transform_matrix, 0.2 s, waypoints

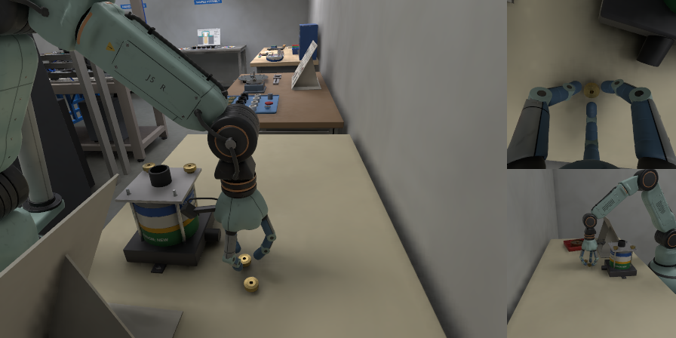R 454 -22 27, -1 0 -100, 38 92 0, 35, tips 0 -26 146, 22 12 146, -22 13 146. Base. Camera 500 -430 431, -4 88 -47, 100 2 -5
matrix: -0.925 0.381 -0.008 0.454 0.381 0.925 -0.001 -0.022 0.007 -0.004 -1.000 0.027; gripper: 0.035; thumb: 0.000 -0.026 0.146; index: 0.022 0.012 0.146; middle: -0.022 0.013 0.146
base: 0.000 0.000 0.000

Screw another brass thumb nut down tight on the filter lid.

matrix: -0.925 0.381 -0.007 0.454 0.381 0.925 -0.001 -0.022 0.006 -0.003 -1.000 0.017; gripper: 0.027; thumb: 0.000 -0.021 0.146; index: 0.018 0.011 0.146; middle: -0.018 0.011 0.146
